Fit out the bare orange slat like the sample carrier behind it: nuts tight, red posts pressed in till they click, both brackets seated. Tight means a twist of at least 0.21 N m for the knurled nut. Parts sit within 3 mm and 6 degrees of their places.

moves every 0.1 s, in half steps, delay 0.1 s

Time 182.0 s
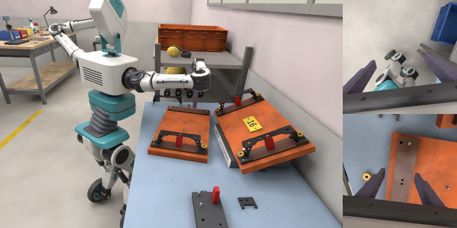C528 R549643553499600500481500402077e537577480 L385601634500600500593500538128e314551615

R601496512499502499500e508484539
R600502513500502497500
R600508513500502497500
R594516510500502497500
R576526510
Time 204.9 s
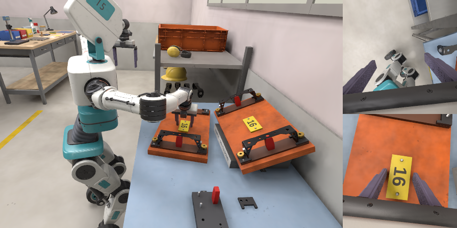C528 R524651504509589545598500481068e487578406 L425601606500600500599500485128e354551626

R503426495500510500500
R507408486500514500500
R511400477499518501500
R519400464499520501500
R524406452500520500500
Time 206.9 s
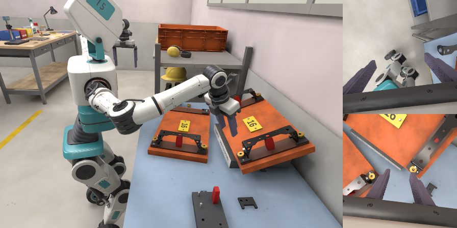C528 R563611418539589523548501412052e469579389 L425601606500600500599500485128e354551626

R545514399497526500500
R544530402497524500500
R543546409499524499500e515496511
R537566422499524499500e512504508
R530582434497522497500e510512502
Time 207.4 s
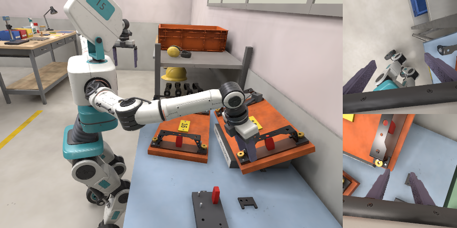C528 R574621392543589513526501404052e473578392 L425601606500600500599500485128e354551626

R523596450497520497500
R516600467499520499500
R510592481499516499500
R505576490499512499500
R502550496
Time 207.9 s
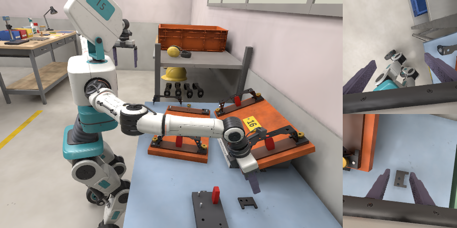C528 R578645384545589505510500401052e473584392 L425601606500600500599500485128e354551626

R501528499500504500500
R501514501
hold
hold
R500500500
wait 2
R499510499
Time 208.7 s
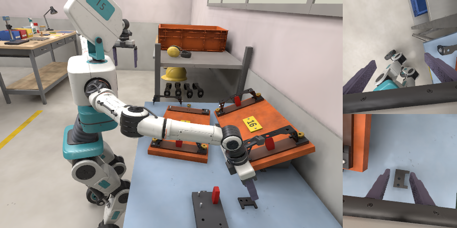C528 R578649384545589504509500400052e474585392 L425601606500600500599500485128e354551626

R496522496
R496538496
R497548497
R499544499
R500528500
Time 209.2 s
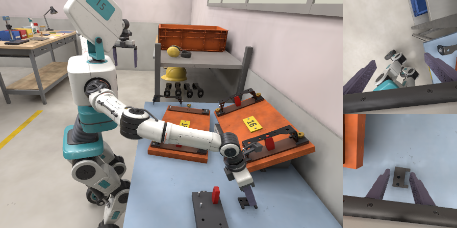C528 R578658383545589504508500400052e474587392 L425601606500600500599500485128e354551626

R500512500
R500504500
hold
hold
R500500500500502500460
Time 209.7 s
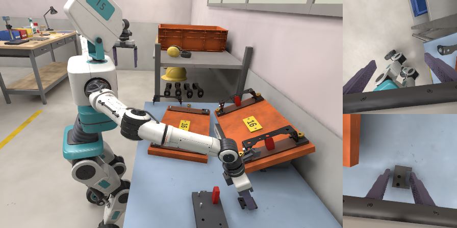C528 R578661383545589504509500400052e474588392 L425601606500600500599500485128e354551626

R500500500500502500460
R499500499500500500460
hold
R500500500500500500465
hold
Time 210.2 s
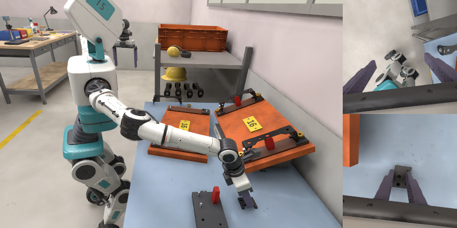C528 R578661383545589503508500400032e474588392 L425601606500600500599500485128e354551626

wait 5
R501494501
R501486501
R500462503500496500500
R497434503500494500500
R497410508500490500500
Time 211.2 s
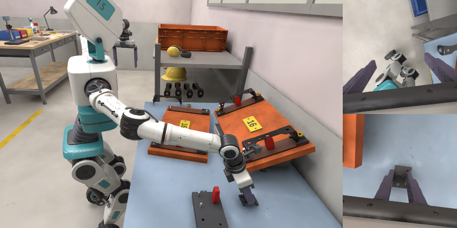C528 R578653383545589505510500401032e473586391 L425601606500600500599500485128e354551626

R495398512500488500500
R492394521500488500500
R488396532500486500500e496470501
R483402544500484500500
R477408558500484500500
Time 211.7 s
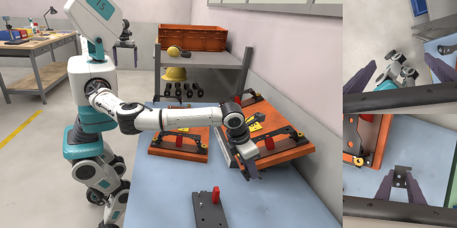C528 R575625390544589510523500403032e471580391 L425601606500600500599500485128e354551626

R470424572500484500500
R465440584501482501500
R463460594501482501500
R460478600501482501500
R458490604501480501500
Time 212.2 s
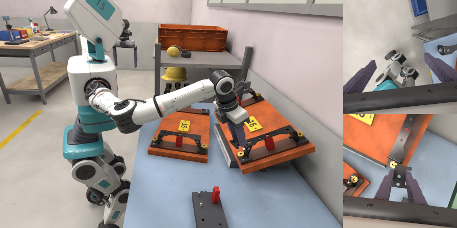C528 R565611413542589517538499408032e469579389 L425601606500600500599500485128e354551626

R455498606501480501500
R455502606501480501500
R457502605503478500500e501494501
R455500606503478500500e504488504
R454500605501480501500e511488509
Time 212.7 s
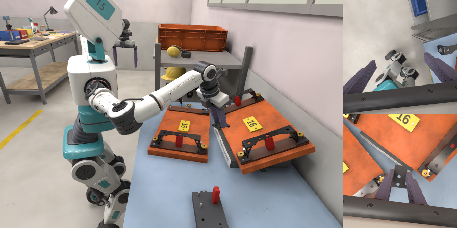C528 R553610442538589525555499417032e468579389 L425601606500600500599500485128e354551626

R457502605501478501500e513484512
R457500605501478501500
R455498603501478501500
R455500603501478501500
R455500603501480499500
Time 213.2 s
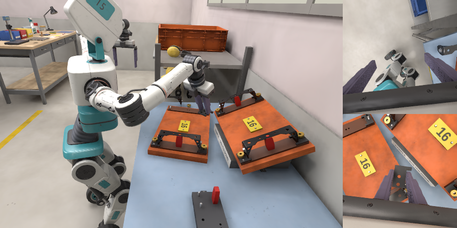C528 R541610471532589532571500430032e474573394 L425601606500600500599500485128e354551626

R455500603501480499500e526468533
R457498602501478501500e529466539
R457498602501478501500e531468544
R457500602501480501500e531466550
R455498603501480499500
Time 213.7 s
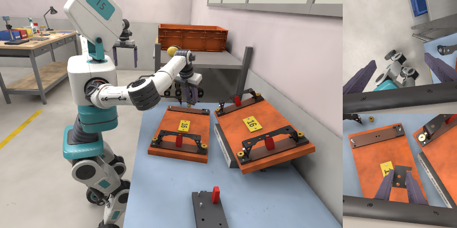C528 R529610499525590537583500445032e482564406 L425601606500600500599500485128e354551626

R455498601501482499500
R455500601500482500500
R457500602501482501500e527472573
R457504602503482500500e524474575
R457510599501482499500e522482576
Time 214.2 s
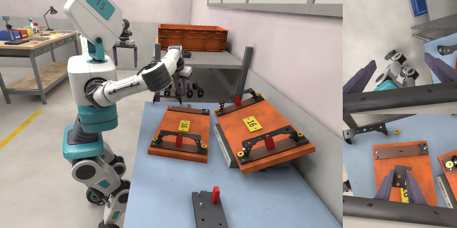C528 R516611527518590541592500460032e490556426 L425601607500600500599500485128e354551626

R457522597501482499500e522490579
R460542591503484500500e521500575
R465558581503486500500
R473576564500486500500
R480586547500486500500
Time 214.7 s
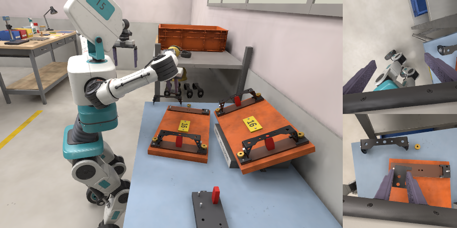C528 R506624551511590543597500474032e496557447 L425601607500600500599500485128e354551626

R487584528501490499500
R495572512501492499500
R498548504
R500528500501498501500
R500512500500498500500
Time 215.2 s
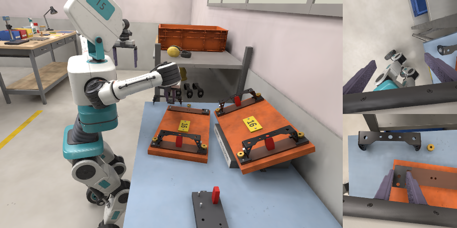C528 R504641555508589544598500481032e500565452 L425601607500600500599500485128e354551626

R501504499
hold
hold
hold
R501504507
R502510511
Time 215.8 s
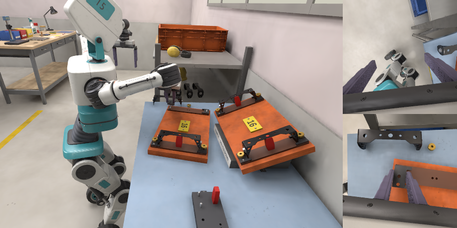C528 R504642555508589544598500481032e500565452 L425601606500600500599500485128e354551626

R503518513
R503524513
R502522509e501504513
R500516503
R500510500
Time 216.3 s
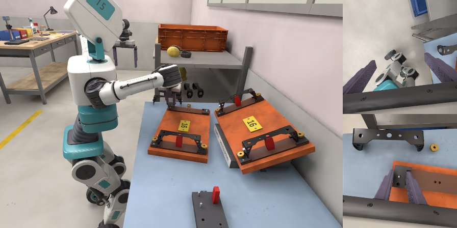C528 R505647558508589544598500481032e501567456 L425601607500600500599500485128e354551626

R499508499
R500504500
hold
hold
R500504500
R500508500
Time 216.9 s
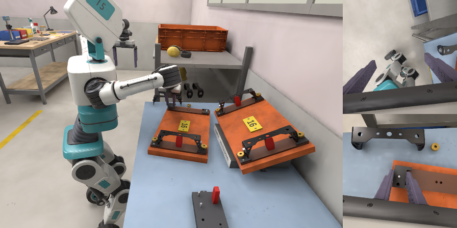C528 R505649558508589544598500481032e501568456 L425601606500600500599500485128e354551626

R500512500
R500514500
R500512500
R500508500
hold
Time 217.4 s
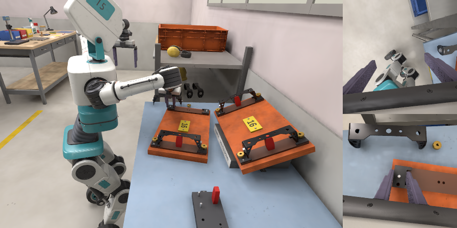C528 R505652558508589544598500481032e501569457 L425601606500600500599500485128e354551626

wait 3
R499502499500500500513
hold
hold
R500502500
hold
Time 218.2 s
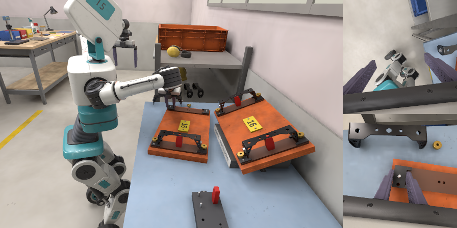C528 R505652558509589544598500481045e501569457 L425601606500600500599500485128e354551626

hold
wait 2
R500488500
R501474499500500500490
R502450490499498501500
R506432476
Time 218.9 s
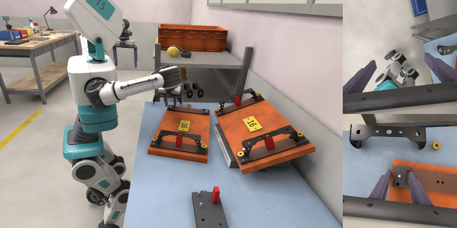C528 R505648558508589544598500482045e501567455 L425601607500600500599500485128e354551626

R512432447496498501500
R518442420493498501500
R522458404493496501500e484486415
R522476395493496501500e481496412
R524490391491496502500e479508412
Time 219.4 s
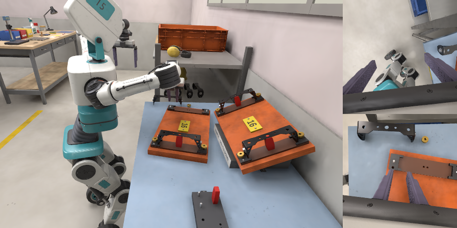C528 R509633538507591540599500484035e497563434 L425601606500600500599500485128e354551626

R525496390491496502500
R525500390491496502500
R524502388490496501500
R524504388489496502500
R524504388489496502500e464518438
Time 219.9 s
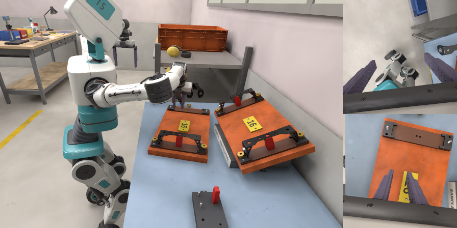C528 R516631508505594534599500488035e489569412 L425601606500600500599500485128e354551626

R525502387489496502500e464518444
R527502388489496502500e464522447
R527504388489496502500e465522454
R525504387487496501500e466524458
R524502388489494499500e468524464
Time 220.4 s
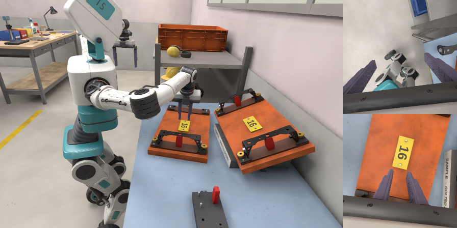C528 R523632478502597526600500492035e478575398 L425601606500600500599500485128e354551626

R525502387489494499500e469522468
R527502388487496501500e472516474
R527502388487496501500
R527502388489496502500
R527502385490496501500
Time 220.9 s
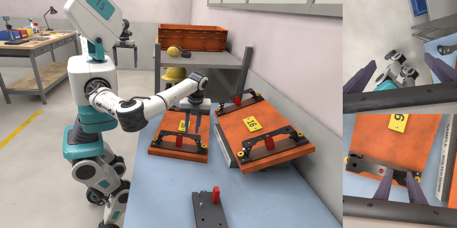C528 R529632448501599517600500497035e471581390 L425601607500600500599500485128e354551626

R525502387489496499500
R527502388489496499500
R527502388489496499500
R527502388489498499500
R527502388489498499500
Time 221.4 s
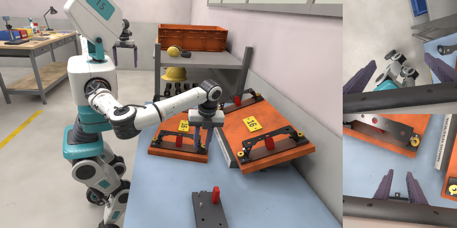C528 R536632417500600509600500501035e467584388 L425601606500600500599500485128e354551626

R525502387490496501500
R527502388492496499500e507486507
R527504391492498499500
R524510407490498498500
R519520427
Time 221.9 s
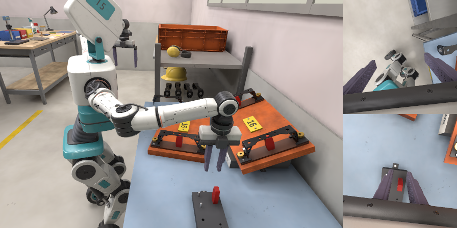C528 R543633388499600504600501503035e471581390 L425601606500600500599500485128e354551626

R513520454
R507518478496500498500
R503512492
R502506496497500500500
hold
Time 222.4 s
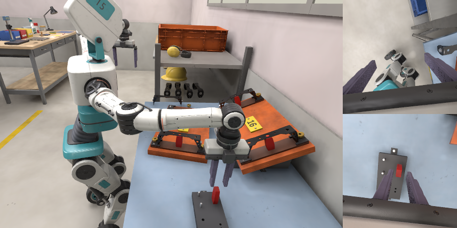C528 R545637379500600501600500504035e472581391 L425601606500600500599500485128e354551626

hold
hold
R499510499
R497522497
R497538497
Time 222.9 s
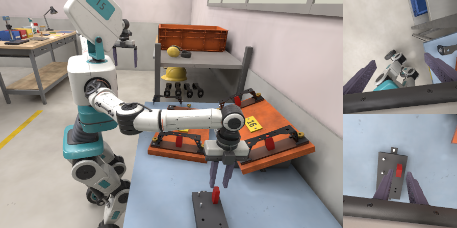C528 R545640379500600500600500504035e471582391 L425601606500600500599500485128e354551626

R499548499
R500542500
R500528500
R500512500
hold
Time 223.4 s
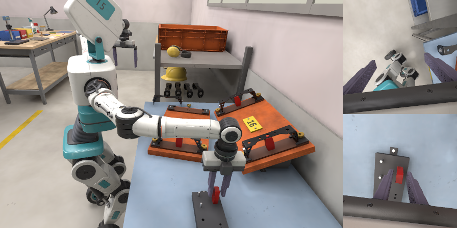C528 R545649378500600500600500504035e471584390 L425601606500600500599500485128e354551626

hold
R500500500500500500465
hold
hold
hold
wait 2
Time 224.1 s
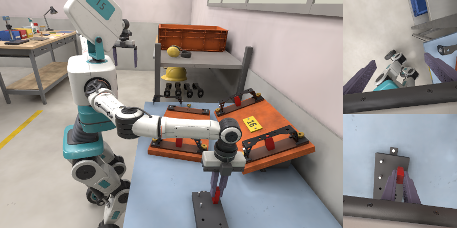C528 R545649378500600500600500504015e471584390 L425601606500600500599500485128e354551626

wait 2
R501496501
R501488501
R501470501
R501450504500498500500
R506432524500496500500
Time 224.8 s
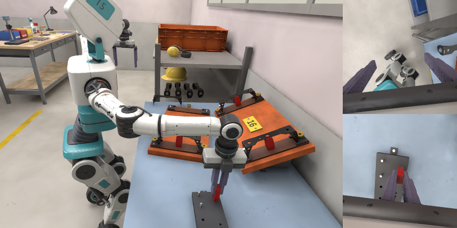C528 R545642379500600500600500505015e471583390 L425601606500600500599500485128e354551626

R511422549500494500500
R517432576500490500500
R518454596500490500500e521470521
R519474603500490500500
R520484608500488500500
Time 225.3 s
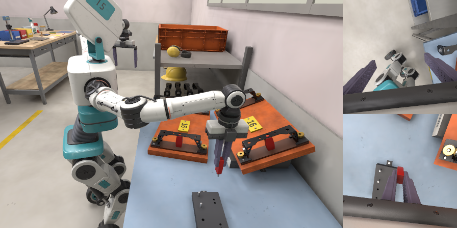C528 R549627400500600499599500513015e476576395 L425601606500600500599500485128e354551626

R522494609501488501500
R522498609501488501500
R519500609503488500500
R517500610501486499500
R513498611501486499500
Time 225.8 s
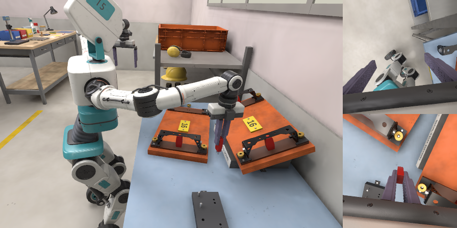C528 R555626430500600500597500525015e485572406 L425601606500600500599500485128e354551626

R507498611501486499500e530482546
R502500611501486499500e528482547
R499500610500486500500e527486551
R493500610500486500500e526490554
R489500611501486501500e522488555
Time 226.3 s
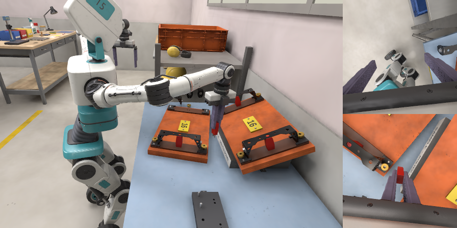C528 R555626461500600499593500538015e493568420 L425601606500600500599500485128e354551626

R485498610503486500500
R481498608501488499500
R475500608500488500500
R472500607501488501500
R472500607503488500500
